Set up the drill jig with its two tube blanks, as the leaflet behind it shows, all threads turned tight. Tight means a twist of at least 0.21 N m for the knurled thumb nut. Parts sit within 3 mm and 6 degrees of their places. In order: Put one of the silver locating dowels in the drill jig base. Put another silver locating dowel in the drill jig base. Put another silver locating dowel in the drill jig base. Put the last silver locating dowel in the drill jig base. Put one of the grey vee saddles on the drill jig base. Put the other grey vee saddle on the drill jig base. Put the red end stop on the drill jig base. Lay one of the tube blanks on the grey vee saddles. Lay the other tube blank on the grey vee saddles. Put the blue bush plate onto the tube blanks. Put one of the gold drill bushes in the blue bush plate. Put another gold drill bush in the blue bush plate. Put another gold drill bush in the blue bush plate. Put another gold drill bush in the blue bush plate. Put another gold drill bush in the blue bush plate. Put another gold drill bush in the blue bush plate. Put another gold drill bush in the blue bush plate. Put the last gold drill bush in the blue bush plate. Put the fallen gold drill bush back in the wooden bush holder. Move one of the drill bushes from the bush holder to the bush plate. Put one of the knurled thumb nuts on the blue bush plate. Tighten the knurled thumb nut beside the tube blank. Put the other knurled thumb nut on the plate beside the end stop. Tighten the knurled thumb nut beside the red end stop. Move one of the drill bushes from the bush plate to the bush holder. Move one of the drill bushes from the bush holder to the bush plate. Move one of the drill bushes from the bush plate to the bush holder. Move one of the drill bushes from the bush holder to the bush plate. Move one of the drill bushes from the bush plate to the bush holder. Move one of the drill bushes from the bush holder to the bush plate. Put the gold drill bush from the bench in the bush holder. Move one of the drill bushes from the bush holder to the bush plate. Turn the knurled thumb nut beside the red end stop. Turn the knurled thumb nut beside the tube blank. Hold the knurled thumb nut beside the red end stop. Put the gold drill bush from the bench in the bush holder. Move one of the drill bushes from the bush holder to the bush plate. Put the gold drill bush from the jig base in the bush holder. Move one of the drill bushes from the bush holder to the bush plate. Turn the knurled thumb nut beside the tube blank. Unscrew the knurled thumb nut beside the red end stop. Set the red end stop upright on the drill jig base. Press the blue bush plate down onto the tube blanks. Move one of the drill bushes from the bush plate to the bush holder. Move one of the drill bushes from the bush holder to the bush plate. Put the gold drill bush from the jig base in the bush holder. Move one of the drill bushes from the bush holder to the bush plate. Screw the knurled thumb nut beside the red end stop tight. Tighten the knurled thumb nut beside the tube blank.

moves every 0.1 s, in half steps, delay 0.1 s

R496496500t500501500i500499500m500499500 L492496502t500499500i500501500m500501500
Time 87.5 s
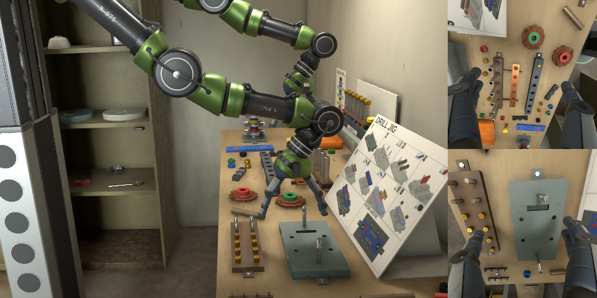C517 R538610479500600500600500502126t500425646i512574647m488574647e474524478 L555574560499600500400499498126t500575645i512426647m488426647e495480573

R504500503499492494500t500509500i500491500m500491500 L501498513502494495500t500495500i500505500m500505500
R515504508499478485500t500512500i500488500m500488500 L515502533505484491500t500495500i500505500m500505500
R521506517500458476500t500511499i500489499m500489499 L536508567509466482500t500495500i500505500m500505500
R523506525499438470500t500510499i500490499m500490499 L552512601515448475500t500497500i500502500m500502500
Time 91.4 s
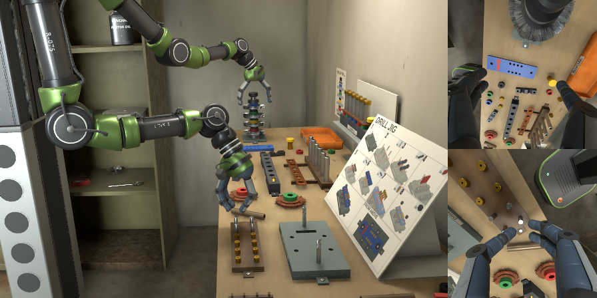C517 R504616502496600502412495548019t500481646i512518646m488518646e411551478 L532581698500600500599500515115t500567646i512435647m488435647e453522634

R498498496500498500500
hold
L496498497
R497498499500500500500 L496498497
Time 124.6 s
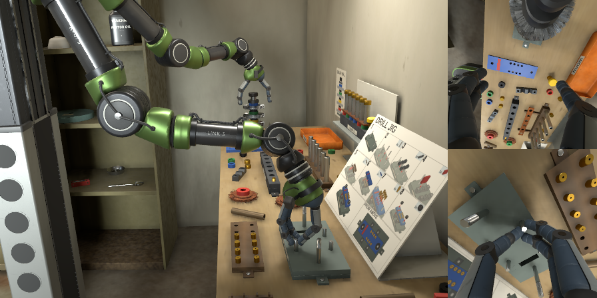C517 R538621464490600500412492547000t500493645i512512648m488504645e444543475 L532581698500600500599500515115t500567646i512435647m488435647e452523634

Rt500503499i500491496m500501500
Rt500502499i500493497
hold
Rm500501501
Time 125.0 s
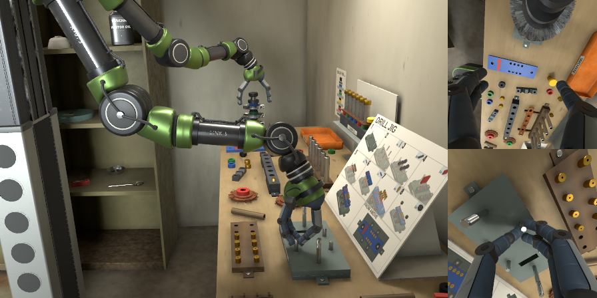C517 R538621464489599500412491547000t500492646i512512647m488505645e444543475 L532581698500600500599500515115t500567646i512435647m488435647e452523634

hold
R499502498
R498510496
R496512497
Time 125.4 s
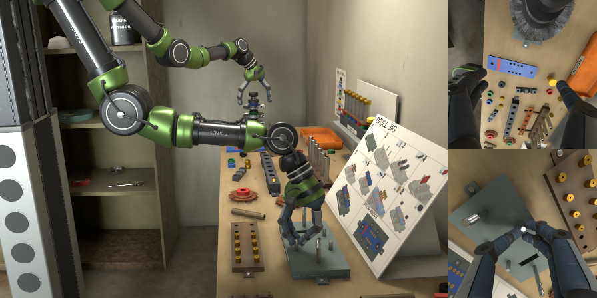C517 R539621464489599500412490547000t500492646i512511647m488506646e444543475 L532581698500600500599500515115t500567646i512435647m488435647e452523634

R496510497
hold
R499502498
hold
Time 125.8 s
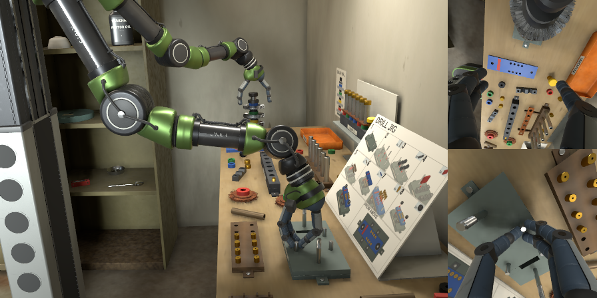C517 R538622464489599500412490547000t500492646i512511647m488506646e445543475 L532581698500600500599500515115t500567646i512435647m488435647e452523634

hold
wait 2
Rt500503499i500495498 L501498497
Rt500501500i500498500 L503500496
Rt500499500i500501500m500501500
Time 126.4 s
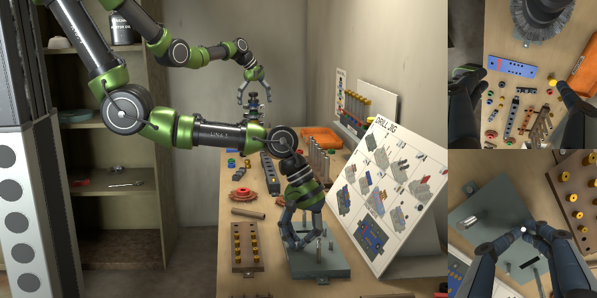C517 R539622464489599500412491547000t500492646i512512647m488506646e445543475 L532581698500600500599500515115t500567646i512435647m488435647e452523634

R497496499t500498500i500502500m500503500
R497474499t500496500i500503500m500504500
R495446498500502500500t500495500i500504500m500505500 L498496496
R488410497501506497500t500491499i500507499m500509500
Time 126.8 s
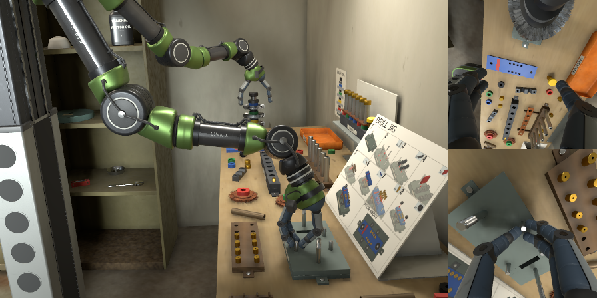C517 R539622464489599500412491547003t500490646i512514648m488508646e445543475 L533581698500600500599500515115t500567646i512435647m488435647e453522634

R478382495500508496500i500503499
R459368493499510494500m500506501
R443364492499510494500
R422372490499510494500
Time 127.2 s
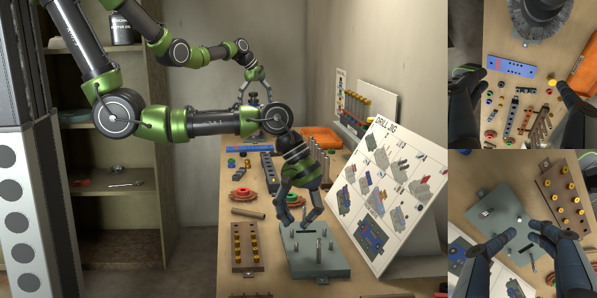C517 R536606463492600500414493550019t500481645i512518647m488516646e439545475 L533581698500600500599500515115t500567646i512435647m488435647e453522634

R408380488500512496500
R392392487500512496500
R382402485500512496500
R375414484500510496500
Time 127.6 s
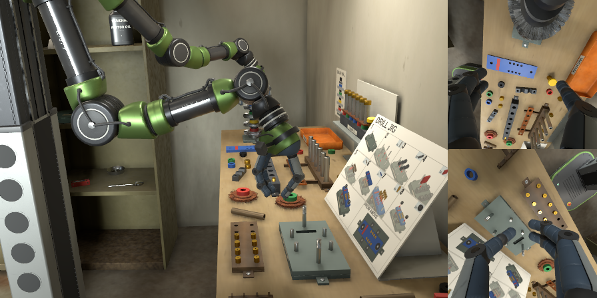C517 R524587462495600500417496555020t500481645i512518647m488518647e427549476 L533581698500600500599500515115t500567646i512435647m488435647e453522634

R375426484499510494500
R382440485500510496500
R397454487500508496500
R417466488499506498500
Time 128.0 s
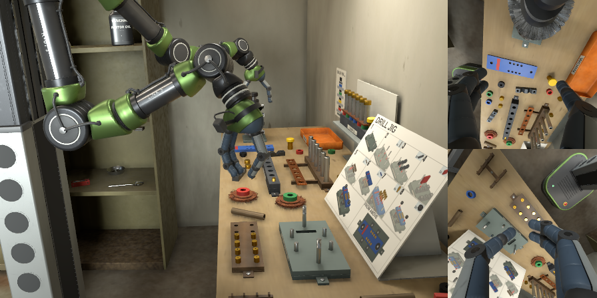C517 R506575460499600500420499560020t500481645i512518647m488518647e411551476 L532581698500600500599500515115t500567646i512435647m488435647e453522634

R438478491499504498500
R462488494
R480494494500502500500
hold
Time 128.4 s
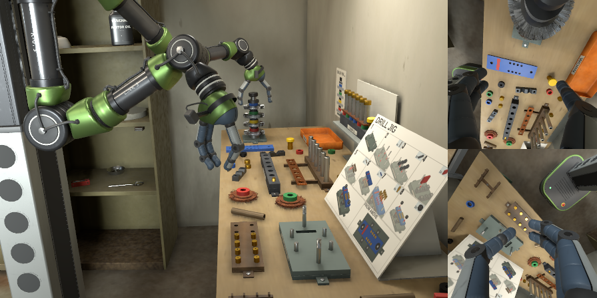C517 R495571459501600500421501562020t500481645i512518647m488518647e402550477 L532581698500600500599500515115t500567646i512435647m488435647e453522634

hold
hold
B500499500
B503492500
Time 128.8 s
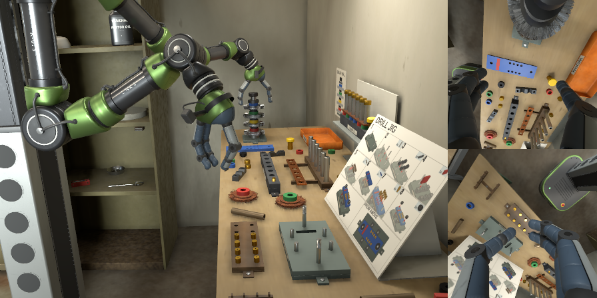C517 R494571459500600500422500562020t500481645i512518647m488518647e401550477 L533581698500600500599500515115t500567646i512435647m488435647e453522634

B507479500
B513463501
B517451501
B519444500
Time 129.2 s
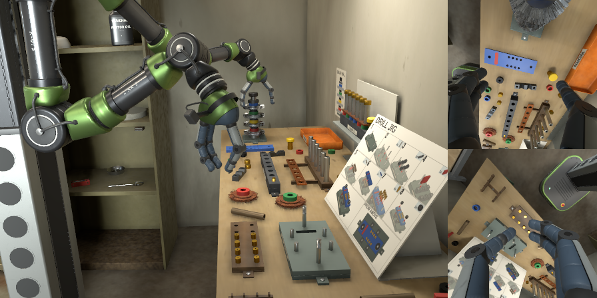C517 R497570451501600499422501562020t500481645i512518647m488518647e404550470 L535582689501600499599500515115t500567646i512435647m488435647e456522627

B519444500
B517449500
B514459501
B509472500
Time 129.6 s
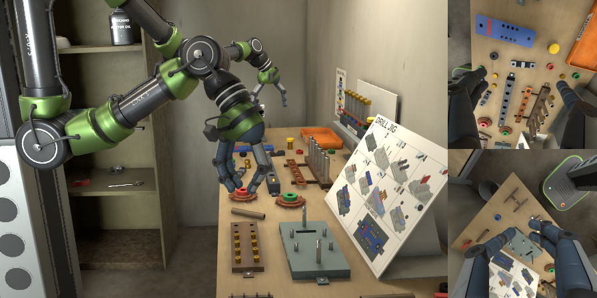C517 R507571425500600501422500562020t500481645i512518647m488518647e413550448 L545580664500600501599500515115t500567646i512435647m488435647e464522605

hold
hold
hold
hold
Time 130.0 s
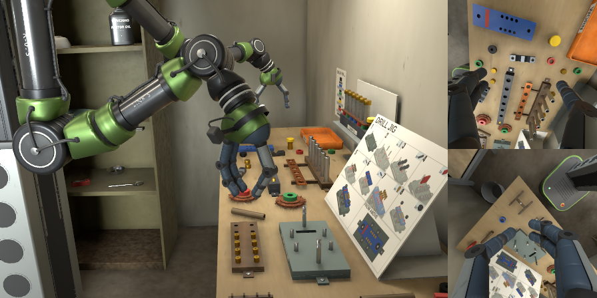C517 R507571422500600500422500562020t500481645i512518647m488518647e415550440 L545581661500600500599500515115t500567646i512435647m488435647e466522598

hold
hold
hold
hold
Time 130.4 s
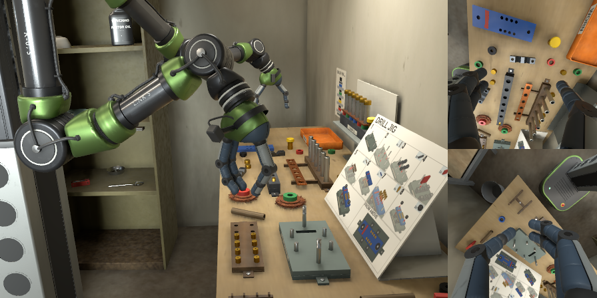C517 R508571423500600500422500562020t500481645i512518647m488518647e415550441 L546581661500600500599500515115t500567646i512435647m488435647e466522598

hold
hold
hold
hold
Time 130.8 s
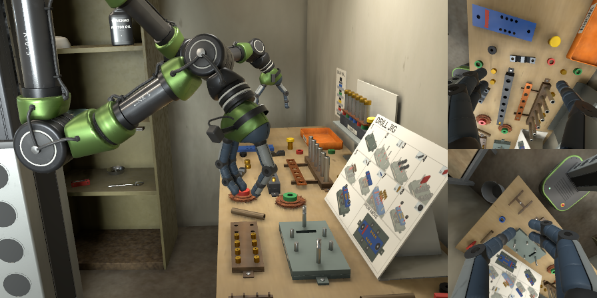C517 R507570423500600500422500562020t500481645i512518647m488518647e415550440 L546581661500600500599500515115t500567646i512435647m488435647e466522598

hold
hold
R498502496 L496500497
R497512499e502512499 L497510499e501510502
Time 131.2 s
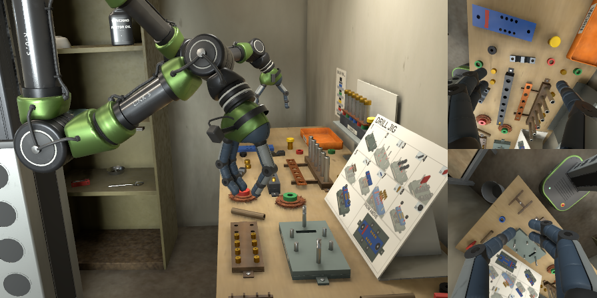C517 R508571423500600500422500562020t500481645i512518647m488518647e415550441 L546581661500600500599500515115t500567646i512435647m488435647e466522598

R497526499e502528499 L496524500e501524502
R497542499e502544499 L497542499e503542501
R497558499e500554500 L498556496e503552501
R498568496e498558501 L498566496e503556501
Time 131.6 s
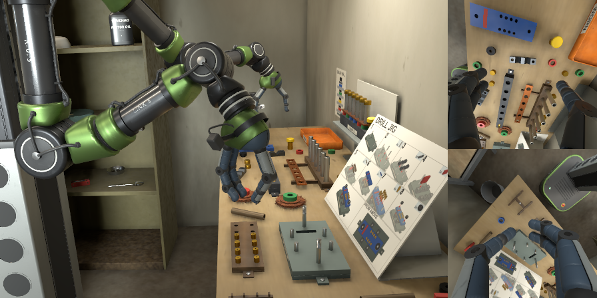C517 R507575423500600500422500562020t500481645i512518647m488518647e415553441 L545585662500600500599500515115t500567646i512435647m488435647e466525598

R498568496e498558501 L498564496e503556501
R498564496e500558500 L496560497e503556501
R497558499e502558499 L497556499e503556501
R497558499e502560499 L497556499e503556501
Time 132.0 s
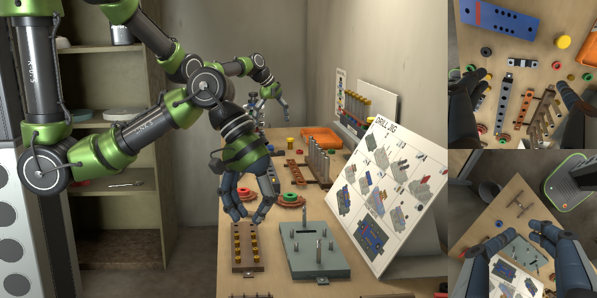C517 R507585423500600500422500562020t500481645i512518647m488518647e414562441 L546596661500600500599500515115t500567646i512435647m488435647e466534598

R497558499e502560499 L499556498e503556501
R499556498e504560500 L499556498e503558501
R498558496e503560501 L498556496e503558501
R498558496e503560501 L498556496e503558501
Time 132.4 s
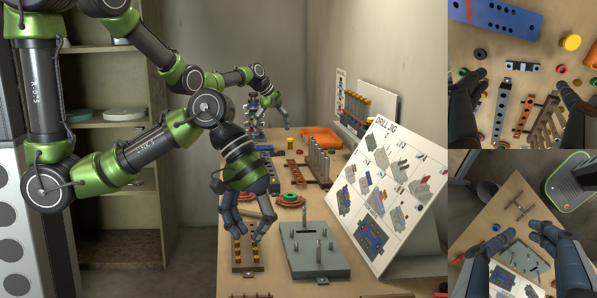C517 R507594423500600500422500562020t500481645i512518647m488518647e414571441 L546605661500600500599500515115t500567646i512435647m488435647e466543598

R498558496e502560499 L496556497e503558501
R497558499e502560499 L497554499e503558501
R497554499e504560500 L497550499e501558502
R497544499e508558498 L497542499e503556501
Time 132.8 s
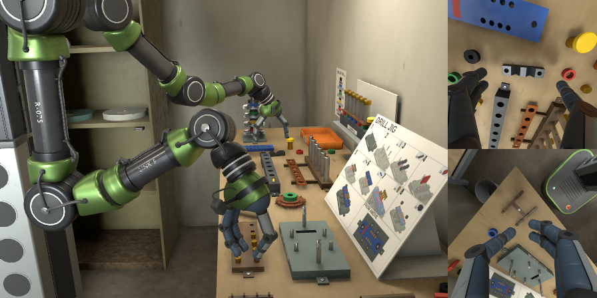C517 R507603423500600500422500562020t500481645i512518647m488518647e414580441 L546614661500600500599500515115t500567646i512435647m488435647e466552598

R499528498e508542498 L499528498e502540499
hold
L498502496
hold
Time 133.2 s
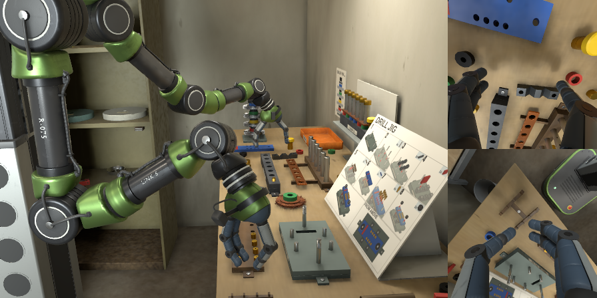C517 R508608423501600500422500562020t500481645i512518647m488518647e415588441 L546619661500600500599500515115t500567646i512435647m488435647e466559598

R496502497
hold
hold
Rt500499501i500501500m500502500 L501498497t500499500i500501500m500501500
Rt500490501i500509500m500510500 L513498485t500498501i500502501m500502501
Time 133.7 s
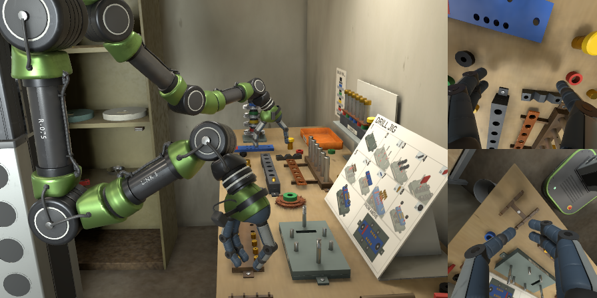C517 R507608423500600500422500562020t500481645i512518647m488518647e415588441 L546619661500600500599500515115t500567646i512435647m488435647e466560598

Rt500482500i500518500m500518500 L529498473501502502500t500491502i500507502m500507502
Rt500482500i500518500m500519500 L549498455499504503500t500498500i500502500m500502500
Ri500513500 L562498444500504504500t500492501i500506501m500506501
L565498441500504504500t500503499i500497499m500497499
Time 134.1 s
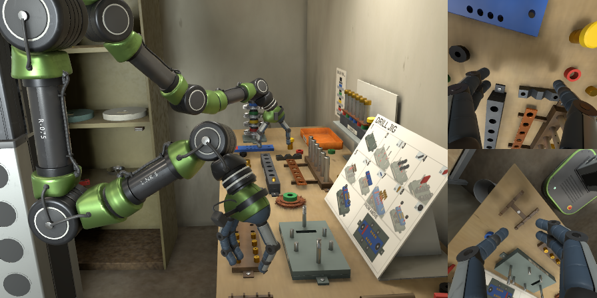C517 R507608423500600500422500562050t500465646i512533647m488533647e415588441 L549619658500600500599500514105t500561647i512439648m488439648e468559597

Rm500502500 L560498445500504504500t500503499i500497499m500497499
L548496455i500497499m500497499
L535496466
L520498477
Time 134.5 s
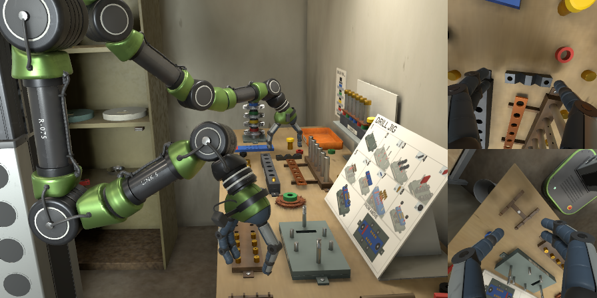C517 R507608423500600500422500562061t500460646i512539647m488539647e415588441 L559619650497600500599503512108t500563646i512438647m488438647e475555595

hold
L502498495
hold
hold
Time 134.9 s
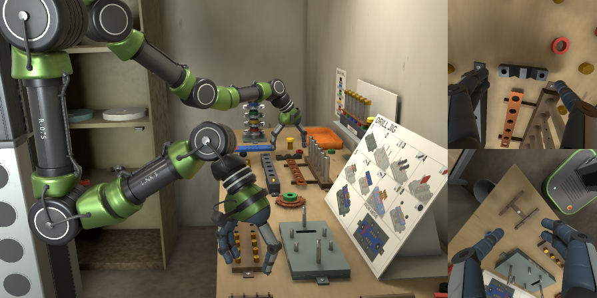C517 R507608423500600500422500562061t500460646i512539647m488539647e415588441 L562619648497600500599503512109t500564646i512437647m488437647e476554594

hold
hold
R499500498
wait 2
L497512499493500499500
L497528499487500500500
L496540500484500499500
L498544501486500498500
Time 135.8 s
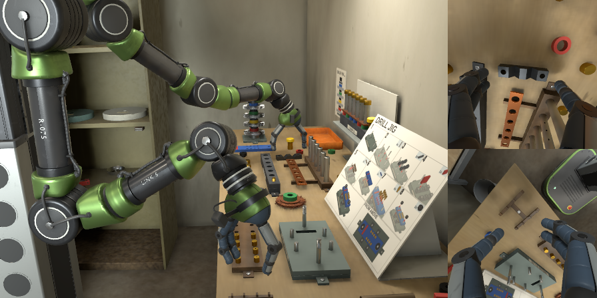C517 R507608423500600500422500562061t500460646i512539647m488539647e415588441 L561620648497600497599503511109t500564646i512437647m488437647e477552595

L497540499
L497532499
L496520497
hold
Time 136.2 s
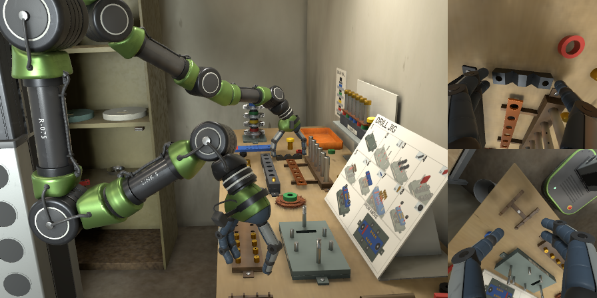C517 R508608423500600500422500562061t500460646i512539647m488539647e415588441 L562626648497600491599504511109t500564646i512437647m488437647e480545600

hold
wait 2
Lt500497500i500503500m500503500
Lt500496500i500504500m500504500
Lt500496500i500504500m500504500
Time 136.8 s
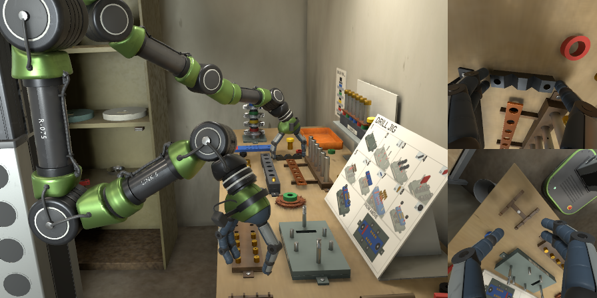C517 R507608423500600500422500562061t500460646i512539647m488539647e415588441 L561629648498600491599503511109t500564646i512438647m488438647e481543600

Lt500496500i500504500m500504500
Lt500496500i500504500m500504500
Lt500501500i500505500m500500499
Lt500495501i500504501m500504501
Lt500488501i500508501m500509501
L496492497500502500500t500482501i500511501m500513501
L496474495500510500500i500512501m500512501
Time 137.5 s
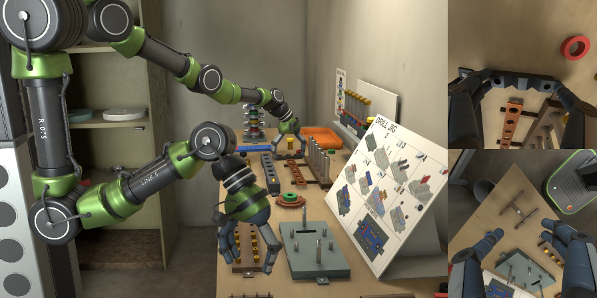C517 R507608423500600500422500562061t500460646i512539647m488539647e415588441 L562629648498600491599503511097t500558646i512443647m488443647e481543600

L493454490500522500500t500483501i500514501m500514501
L484434476500546500500
L471426458500568500500
L462426438498584501500
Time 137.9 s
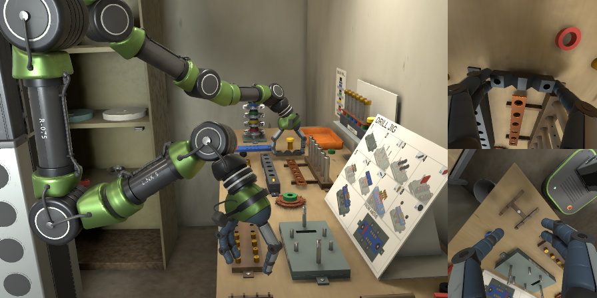C517 R508608423500600500422500562061t500460646i512539647m488539647e415588441 L561623646496600491600503498097t500557646i512443647m488443647e479547599

L456432426498592501500
L454442416498596501500
L453452409498598501500
L454460407498598501500
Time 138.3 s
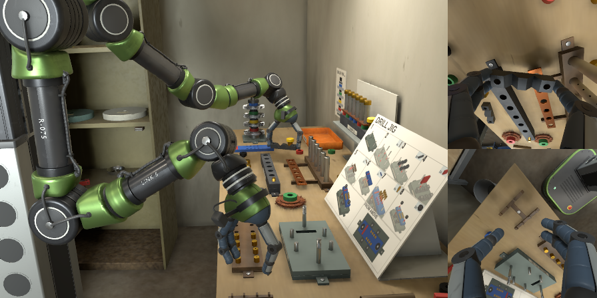C517 R507608423500600500422500562061t500460646i512539647m488539647e415588441 L554613636492600494588504452097t500557646i512443647m488443647e475554595

L459464404498598501500
L477468405502594495500
L499470403509592487500
L529474402517586474500
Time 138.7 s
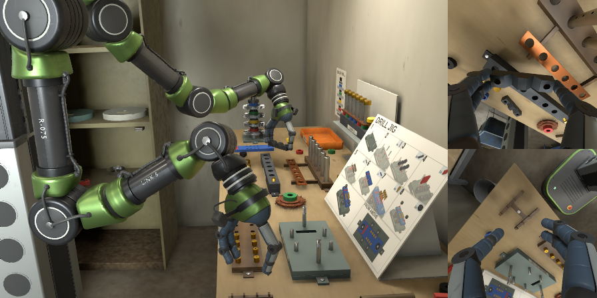C517 R507608423500600500422500562061t500460646i512539647m488539647e415588441 L549608622492600499553503415097t500557646i512443647m488443647e473560589

L554474399525582464500
L570476396530580460500
L573476393533580458500
L570476390537580461500
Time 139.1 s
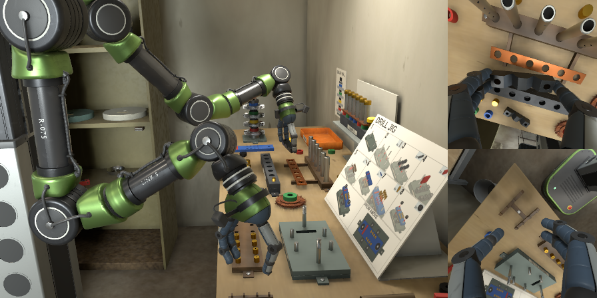C517 R508608423500600500422500562061t500460646i512539647m488539647e415588441 L557605607512599511513510401097t500557646i512443647m488443647e473565580

L564476392540580463500
R497500499 L555476397542580467500
L549476402545578470500
L542476407547578473500
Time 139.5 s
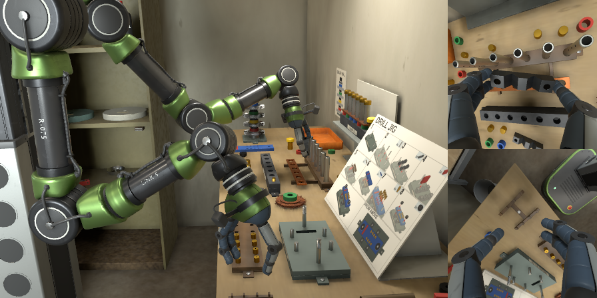C517 R508608423500600500422500562061t500460646i512539647m488539647e415588441 L568602591538590521475532408097t500557646i512443647m488443647e472568570

L536476412551578476500
L530476417552578480500
L523476423554578483500
L516478426557578489500
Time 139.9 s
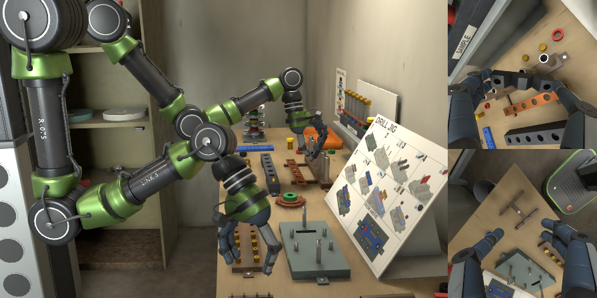C517 R508608423500600500422500562061t500460646i512539647m488539647e415588441 L574598578558578523448558437097t500557646i512443647m488443647e471571562

L511478429557578495500
L503478430559578499500
L496480431559576503500
L492482431558576506500
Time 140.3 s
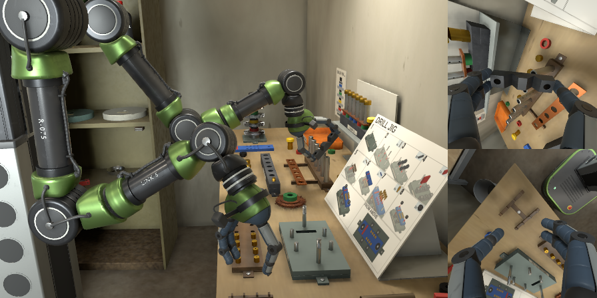C517 R507608423500600500422500562061t500460646i512539647m488539647e415588441 L577595567570569519433572483096t500557646i512443647m488443647e469573555

L486482429560576509500
L481484427560576514500
L475486423559574517500
L465488417559574521500
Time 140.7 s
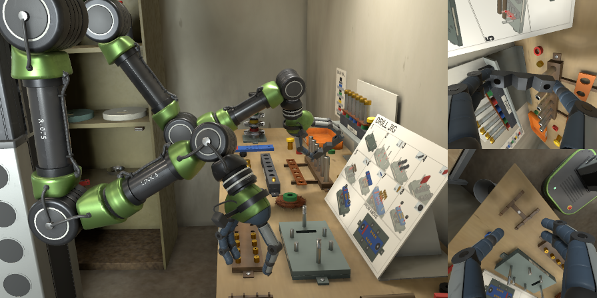C517 R507608423500600500422500562061t500460646i512539647m488539647e415588441 L575593556573568511433567533096t500557646i512443647m488443647e466575549

L460490411556574525500
L451494401555576527500
L444496391551576529500
L436500382548578531500
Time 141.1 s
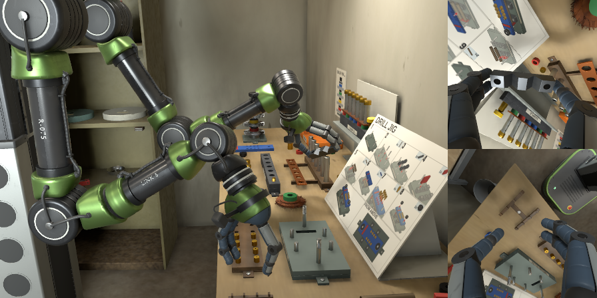C517 R508608423500600500422500562061t500460646i512539647m488539647e415588441 L570592544568573505445546570096t500557646i512443647m488443647e463576543

L430504374542578533500
L424510372537576536500
L419514370533576537500
L416518374527576538500
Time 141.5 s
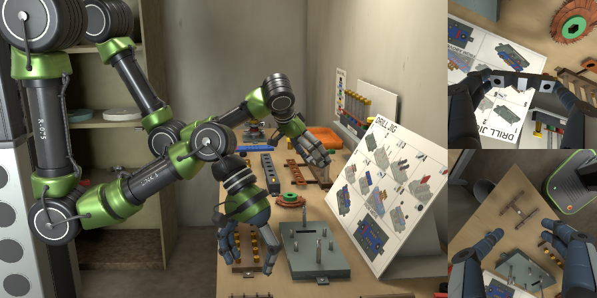C517 R507608422500600500422500562061t500460646i512539647m488539647e415588441 L560593525555583498474519595096t500557646i512443647m488443647e459578536

L413522375522576538500
L411528383517578541500
L413532386515580542500
L434530392513584536500
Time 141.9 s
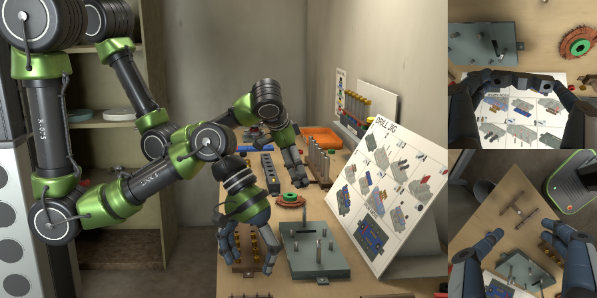C517 R507608422500600500422500562061t500460646i512539647m488539647e415588441 L545598504532594491517503598096t500557646i512443647m488443647e455578530

L459526395510588526500
L489522401505592515500
L511518402501596506500
L524520405499596503500
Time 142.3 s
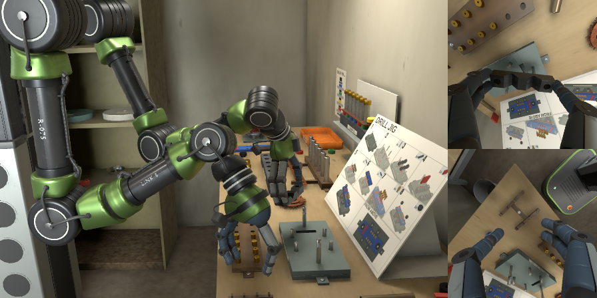C517 R507608422500600500422500562061t500460646i512539647m488539647e415588441 L538602487513598487559503580096t500557646i512443647m488443647e454578526

L531522406497596499500
L534526409496594497500
L535530415496592497500
L531536430496582497500
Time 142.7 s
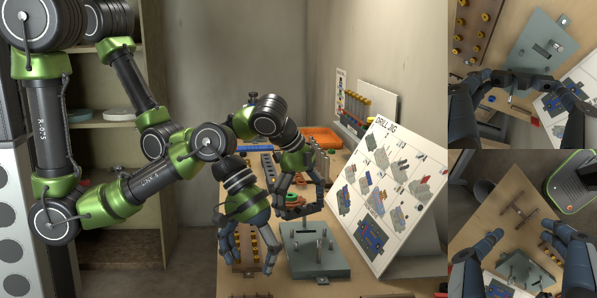C517 R508608422500600500422500562061t500460646i512539647m488539647e415588441 L542606472503598482591504541096t500557646i512443647m488443647e456576523

L527540445496570497500
L518540467496552497500
L510536484496536497500
L505524496
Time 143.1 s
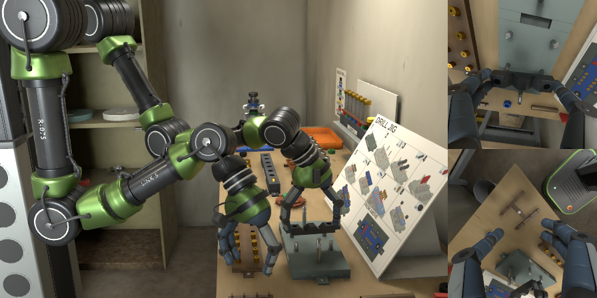C517 R508608422500600500422500562061t500460646i512539647m488539647e415588441 L546613464497598481600504505096t500557646i512443647m488443647e460573521

hold
hold
hold
hold
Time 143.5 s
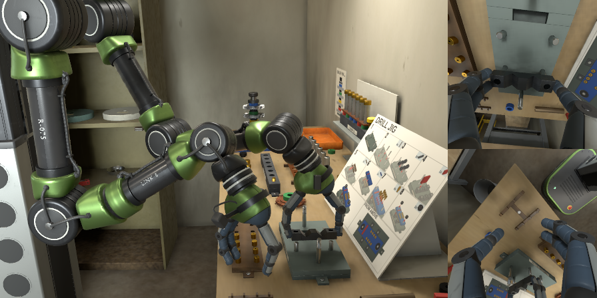C517 R507608422500600500422500562061t500460646i512539647m488539647e415588441 L547615463497598481600503499096t500557646i512443647m488443647e460573522

hold
hold
L497496504
L498496505
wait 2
L497498504500502500500
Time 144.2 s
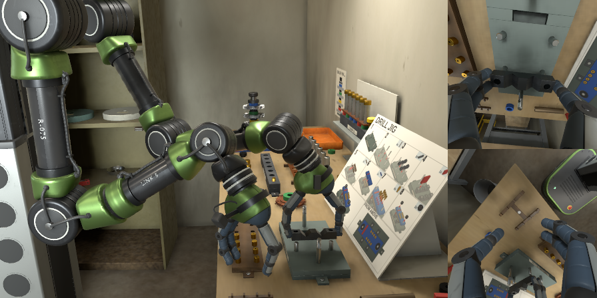C517 R508608422500600500422500562061t500460646i512539647m488539647e415588441 L547616464497598481600503499096t500557646i512443647m488443647e460574522

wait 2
L499496503500500500500
L499500503
L499508503502498499500
L498514501
